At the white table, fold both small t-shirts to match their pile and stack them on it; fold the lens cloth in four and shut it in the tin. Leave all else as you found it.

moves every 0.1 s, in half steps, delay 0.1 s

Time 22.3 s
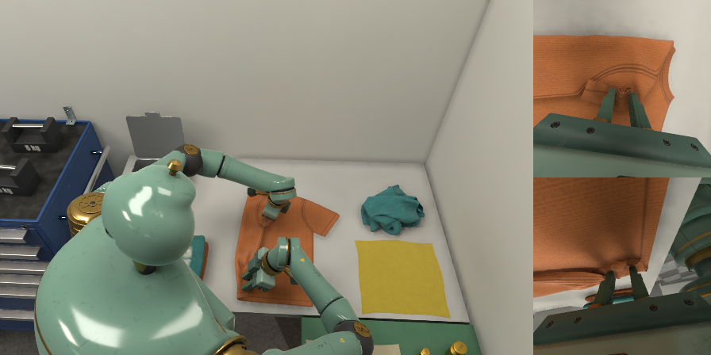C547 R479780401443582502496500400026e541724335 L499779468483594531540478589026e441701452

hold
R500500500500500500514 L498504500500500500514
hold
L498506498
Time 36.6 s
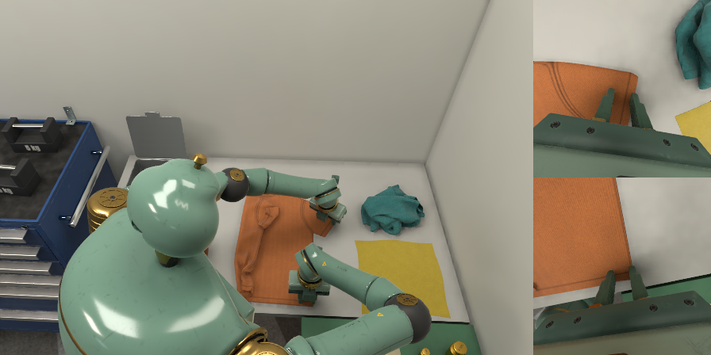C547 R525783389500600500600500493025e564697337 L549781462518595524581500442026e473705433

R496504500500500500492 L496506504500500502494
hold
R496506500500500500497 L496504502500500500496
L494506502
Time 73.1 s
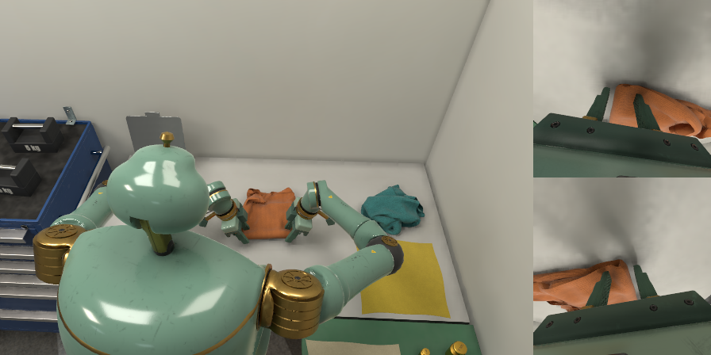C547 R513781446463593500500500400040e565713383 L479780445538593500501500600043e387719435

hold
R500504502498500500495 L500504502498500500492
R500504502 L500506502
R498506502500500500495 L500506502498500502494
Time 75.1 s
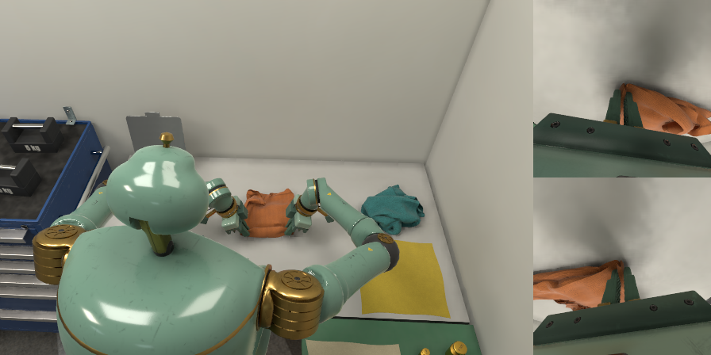C547 R513781449462593500500500400008e563713385 L479780448538593500501500600007e388719435

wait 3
L498508502
hold
hold
R500498504 L500500506
R500488508 L499492510500498502500
R499478514500498500500 L499480514
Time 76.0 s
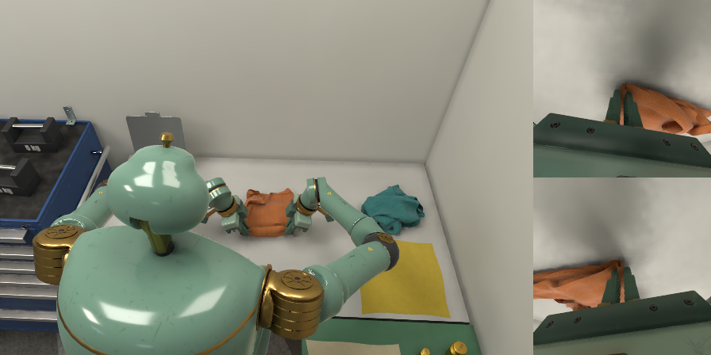C547 R513780449462593500500500400008e563713386 L479779449537593500500500600007e388718436

R501466516 L499470516500498500500
R501454520500498500500 L499458520500498500500
R499446522 L501450522500498500500
R499438524500498500500 L500442526500498500500
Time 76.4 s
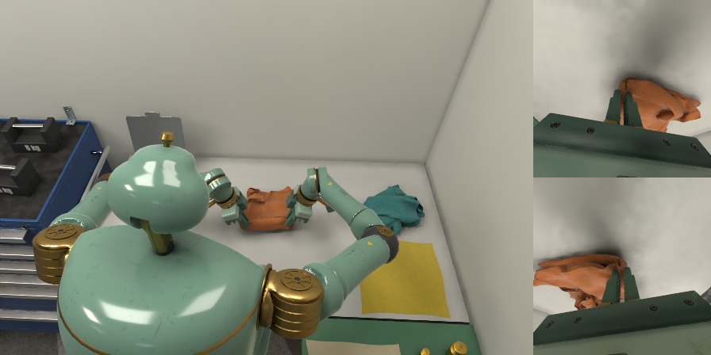C547 R513771454462593499501500400008e563708389 L479771453537593500499500600007e388713438

R500434526 L500436526500498502500
R500432526500498498500 L500434526500498502500
R500430526 L500434528
R500430528 L500430530
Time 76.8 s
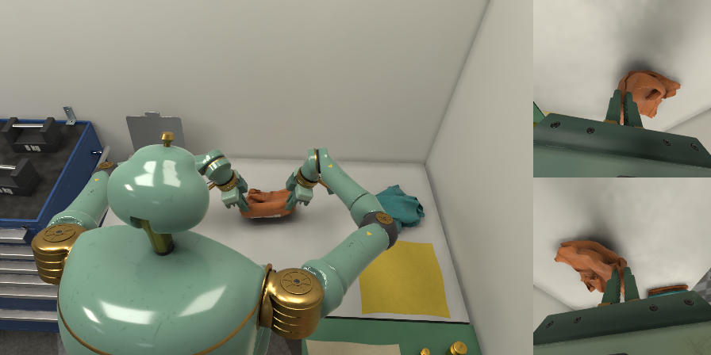C547 R513757460463593499503500400008e561700394 L479757459537593501497500600007e388705441

R500430528 L502428528
R500430526500500498500 L503432524500500502500
R501428524 L500430526
R499430520 L499428520
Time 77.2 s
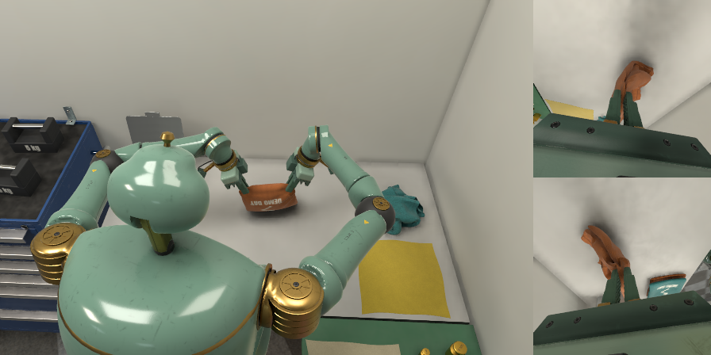C547 R513741466464593499502500400008e558691398 L479742465536593501497500600007e390695443

R497428514500500498500 L497426516500500502500
R490428501498502498500 L490428505500502502500
R481430489498506498500 L482430495498506502500
R471436476498508498500 L471434486498508502500
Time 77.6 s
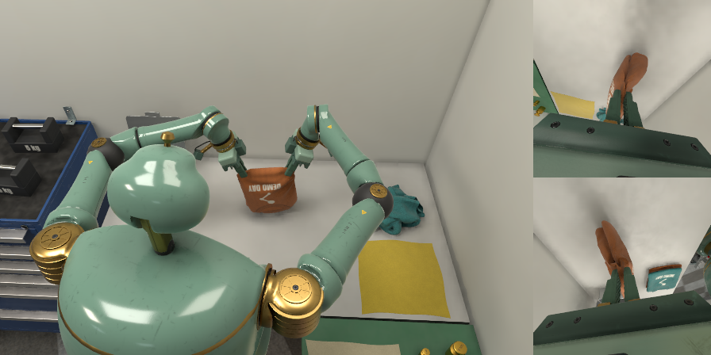C547 R511726467465594499500499400008e557682400 L477726466535594499499501600007e390685445

R464444468496510498500 L465442482496510502500
R456450463496512500500 L459448480496514502500
R452456463496514500500 L453456479496514502500
R448468461496516500500 L447468479496516502500
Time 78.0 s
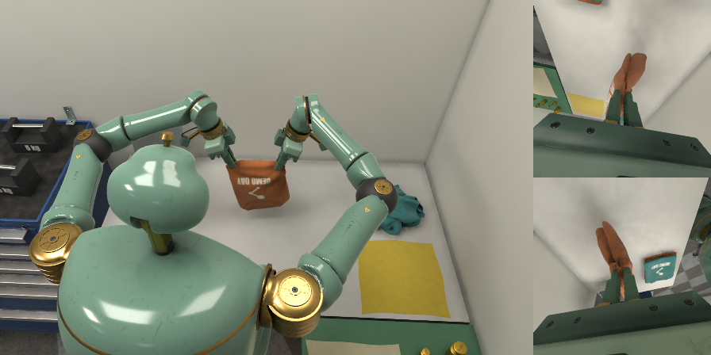C547 R502715459466594500491497400008e558678399 L469715462534594494508503600007e382679444

R442478459494516500500e496506504 L443478479496516502500e454496493
R438488462496514500500 L439490480494516502500
R432496464496516502500 L437496484494516502500
R432500466496516502500 L435500486496518502500
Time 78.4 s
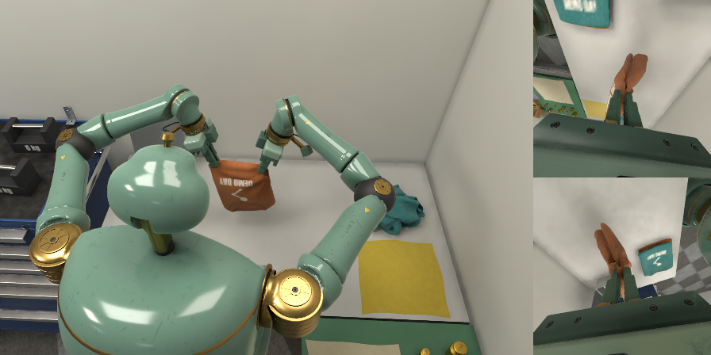C547 R488712452466594501479494402008e556680401 L456712458532594487520507598007e372678442

R432500468496516502500 L435500486496516502500
R432500470496516502500 L437500486496516502500
R430500470496516502500 L435500486496516504500
R432498472496514502500 L437500488496516502500
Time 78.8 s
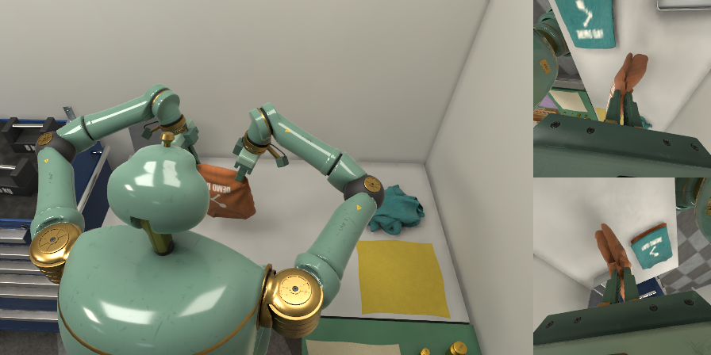C547 R473712445465594503467491406008e550682405 L442712456529594481531509594007e361678439

R432498472498514502500 L435498488496516502500
R432500472498514502500 L435498488496514502500
R430500472496514502500 L437498488496514502500
R432500472496514502500e451512521 L439500486496514502500
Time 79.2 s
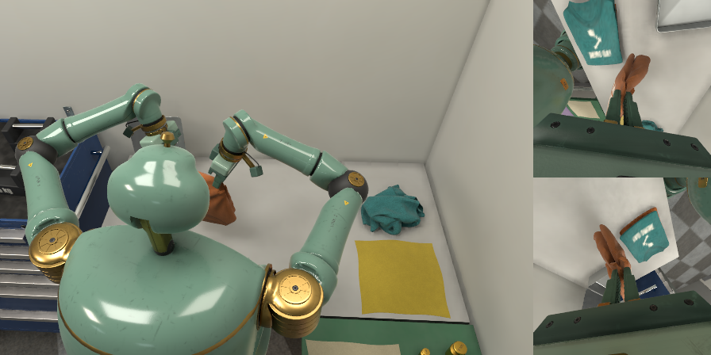C547 R458712439464593504458488410008e541683410 L428712453526593475542512590007e351677434

R432500470498514502500e447512521 L439500486498516504500
R432498470498514502500 L439498484498516504500
R432498468498514502500 L439498482496514504500
R434500468498514502500 L439498482496514502500
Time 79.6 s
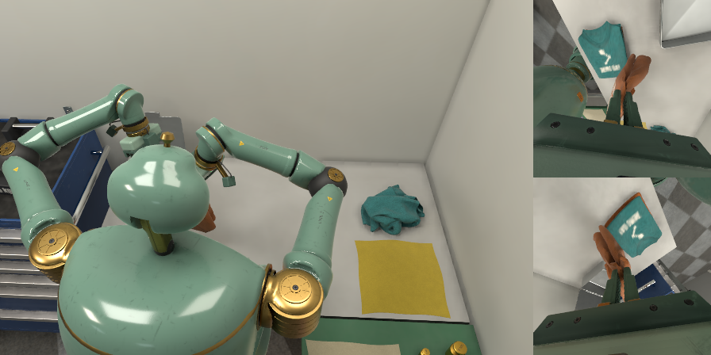C547 R443712433464593506449486415008e529684414 L415712450522593471551515585007e343676428

R434500468498514502500 L439500482498514502500
R432500466498514502500 L439500480498514504500
R432500466498514502500 L441500478498514504500
R434500468498512502500 L443500479498512504500
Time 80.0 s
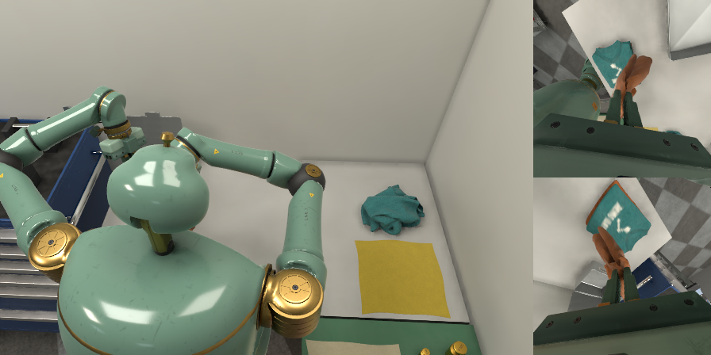C547 R428712426464593508440483422008e516684416 L402712446518593467559517579007e335675421

R436502468498512502500 L443500479496512504500
R434502466498512502500e436508500 L441500478496514502500
R434502466498514504500 L443500477498514502500
R440500468498512504500 L447500477498512504500
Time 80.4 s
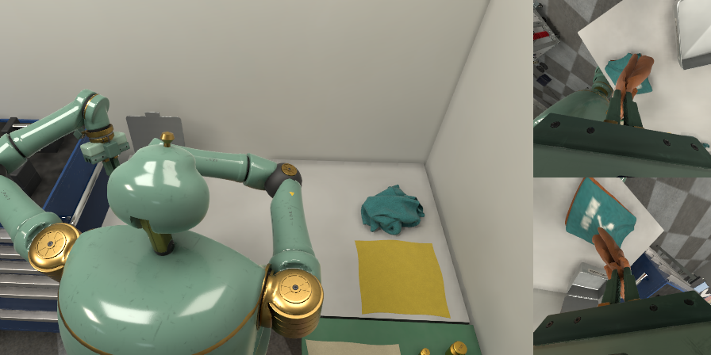C547 R413713419463592510433481428008e502685416 L389712442514592464566519573007e329675414

R446500471500510502500 L455500479498510504500
R455500475500508502500e456490493 L463500484498508502500
R463502480500508502500e468484494 L469500486498508502500
R473500484e476486495 L477500489
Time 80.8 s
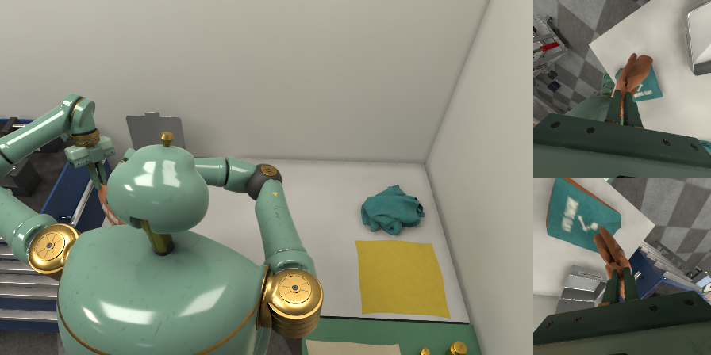C547 R403713414463592511429480433008e493683415 L380713438510592462571521568007e325675408

R481500489500504502500 L485500491500504502500
L492500496
R498498498
L500498500
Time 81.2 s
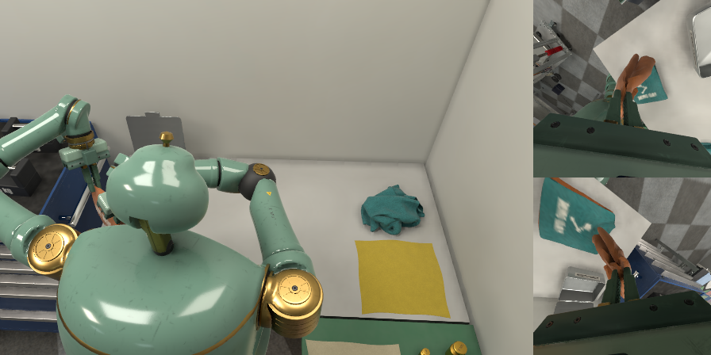C547 R400713413463592512428479434008e490682415 L378713437509592461572521566007e324675407

hold
R500500498
hold
hold
hold
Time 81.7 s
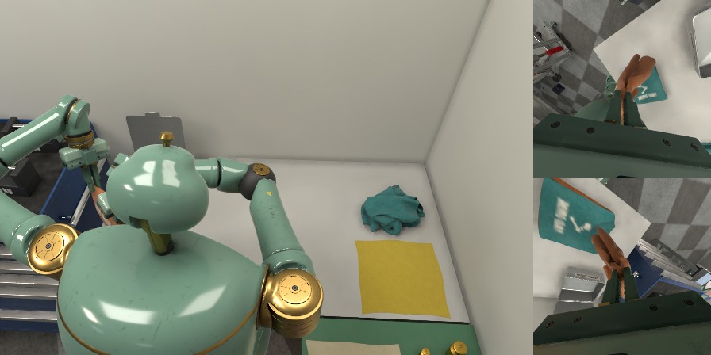C547 R400713412462592512428479434008e490682415 L378713437509592461572521566007e324675407

hold
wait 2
B499501498
B495504491
B490508482
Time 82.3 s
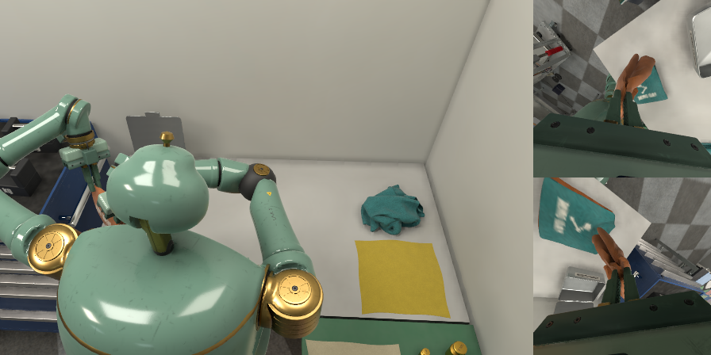C547 R401713413462592512427479435008e490682413 L379713437508592461572521566007e324675407

B486512473
B481515464
B478518457
B475522451
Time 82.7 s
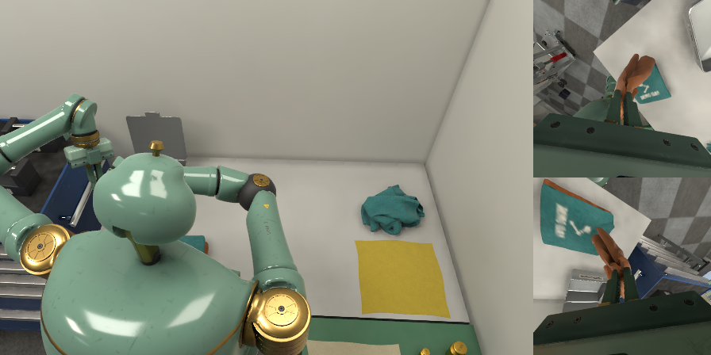C547 R400713411464592516421479443008e490682403 L381713437504592461579521558007e324675413

B471525444
B469527440
B468528436
B466529433
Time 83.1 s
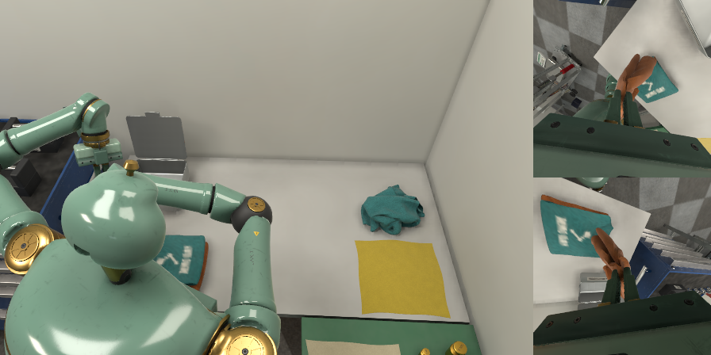C547 R400713408467592522412479458007e487682384 L386713438497592461588521543007e325675424

B466530433
B466531432
B467529435
B467528437
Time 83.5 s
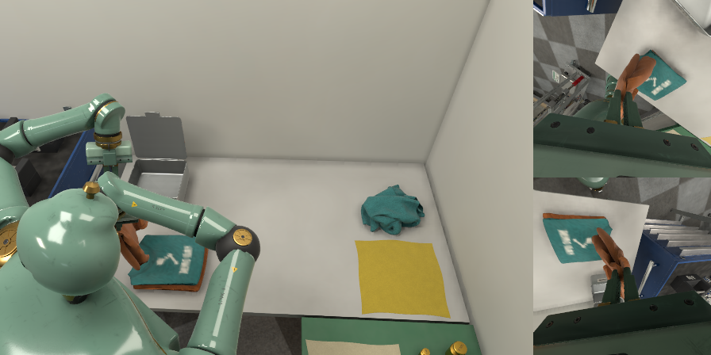C547 R399713405473592528405479476007e479682364 L391713437489592462595521524007e329675436

B470526441
R500498498 B473524446
B475522451
B478518458
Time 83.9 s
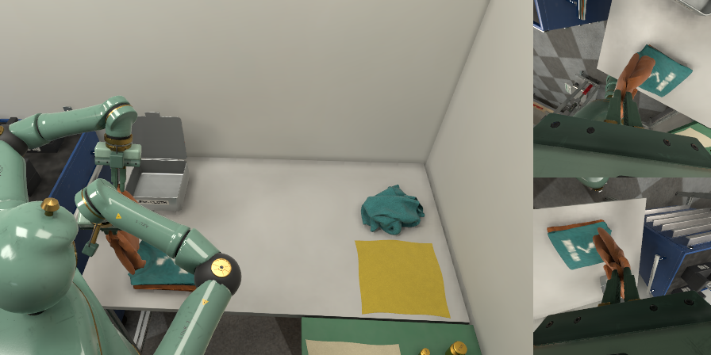C547 R398713403478592533403479492007e470682349 L395713436483592464597521508007e334675445

B482514466
B486511474
B491508483
B495504491
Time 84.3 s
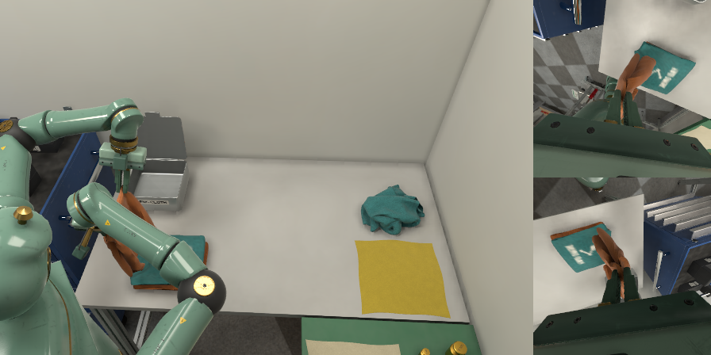C547 R397713402481592534402479500007e464682343 L397713435480592466598521500007e337675449

hold
hold
hold
hold
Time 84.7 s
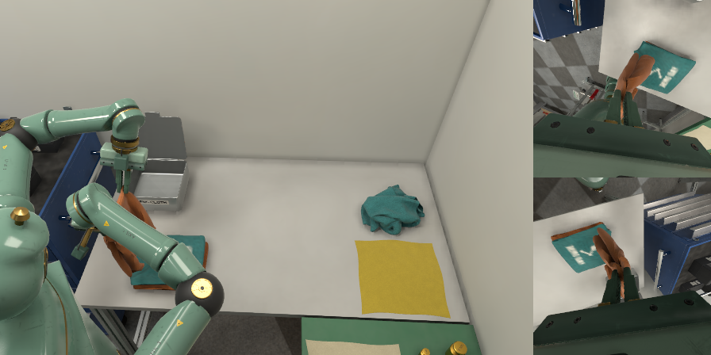C547 R397713402481592534402479501007e464682342 L397713435480592466598521500007e337675449

hold
hold
hold
hold
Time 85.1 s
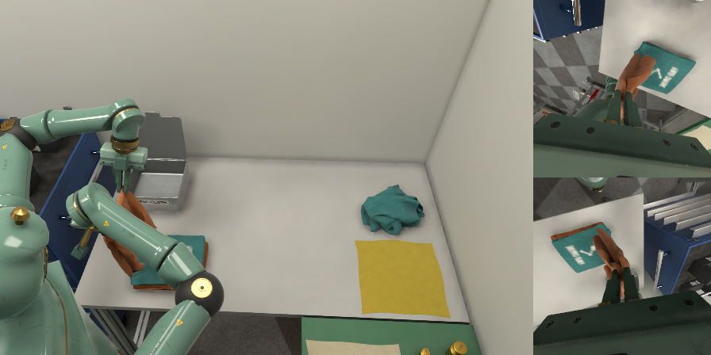C547 R397713402481592534402479501007e464682342 L397713435480592466598521500007e337675449

hold
hold
hold
hold
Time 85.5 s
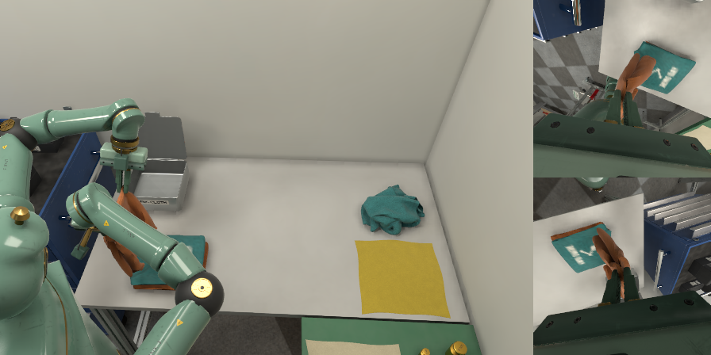C547 R397713402481592534402479501007e464682342 L397713435480592466598521500007e337675449

hold
R492500502500500502500 L492500502500500502500
R484502503500500506500e496500502 L484502503502500506500
R474504504499500512500e494502504 L474506506501502512500
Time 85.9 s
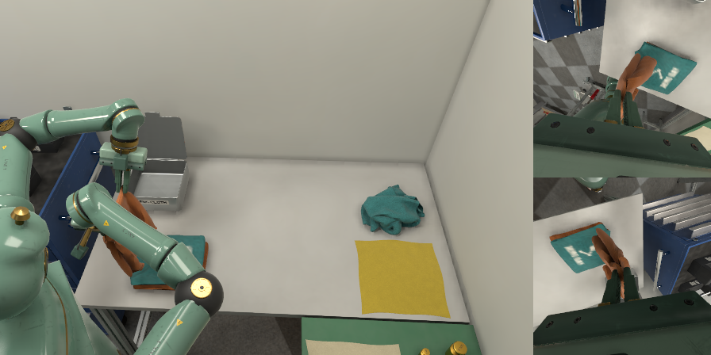C547 R395714402479591534403477501007e463682342 L395713435478592466597523500007e336675449

R470508506497500516500e490516505 L467510508501502514500
R472518506497500516500e490528505 L471518510503502514500
R478526507499500512500e496530500 L477528509503502514500
R498534502500500508500e506530494 L498536504
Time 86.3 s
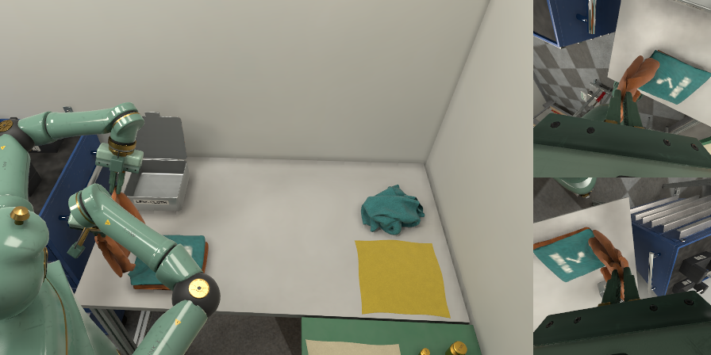C547 R389718404469589533406467501007e462687343 L389717437468589467594533499007e335676449

R520534499 L520536499500500504500
R536530498500500504500 L536530498500500504500
R540522498502500506500 L542524498502500506500
R542522498502500508500 L542522498502500506500
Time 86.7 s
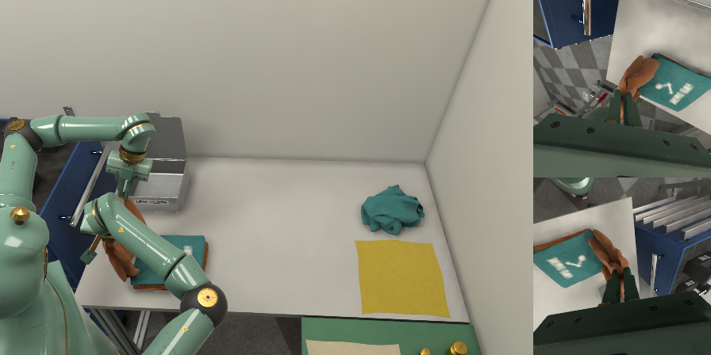C547 R395724404466588533407464501007e467693339 L396724437465588468593537499007e343677451

R542522498500500508500 L542522498500500506500
R540522498500500506500 L540522498500500504500
R538522498500500506500 L538524498502500504500
R538526498500500506500 L538526498502500506500
